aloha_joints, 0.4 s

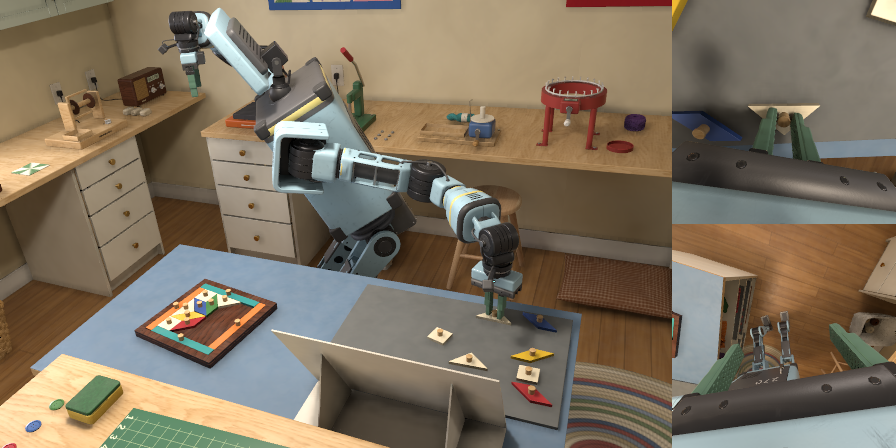R joints 156 38 -81 98 -52 115 -109, 390 -185 447, 0 0 -100, 0 -100 0, 110. L joints -52 14 87 63 -99 85 -60, -345 651 30, -1 0 -100, 69 -72 -1, 19. Torso joints 399. Base. Camera 110 1813 971, -6 -87 -48, -99 11 -8
[-0.908, 0.239, 1.519, 1.091, -1.732, 1.477, -1.039, 0.18, 2.721, 0.665, -1.418, 1.715, -0.909, 2.008, -1.897, 1.00, 0.399, 0.000, 0.000, 0.000]

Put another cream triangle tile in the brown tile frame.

[-0.917, 0.237, 1.524, 1.098, -1.726, 1.484, -1.036, 0.00, 2.720, 0.665, -1.418, 1.715, -0.909, 2.008, -1.897, 1.00, 0.399, 0.000, 0.000, 0.000]
